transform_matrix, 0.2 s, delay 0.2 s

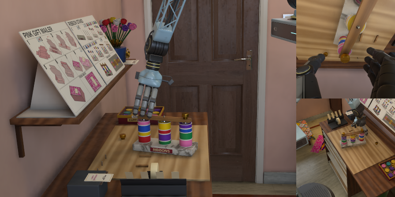R 759 -15 193, 25 5 -97, 10 99 8, 123, tips 0 -76 176, 30 71 178, 0 70 178, -30 71 178. Camera 799 1703 680, -3 -97 -25, -100 5 -4
matrix: -0.963 0.101 0.248 0.759 0.118 0.992 0.053 -0.015 -0.241 0.081 -0.967 0.193; gripper: 0.123; thumb: 0.000 -0.076 0.176; index: 0.030 0.071 0.178; middle: 0.000 0.070 0.178; ring: -0.030 0.071 0.178

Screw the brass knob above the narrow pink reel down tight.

matrix: -0.887 -0.438 0.144 0.759 -0.419 0.896 0.145 -0.015 -0.192 0.069 -0.979 0.200; gripper: 0.095; thumb: 0.000 -0.064 0.176; index: 0.030 0.054 0.178; middle: 0.000 0.052 0.178; ring: -0.030 0.054 0.178
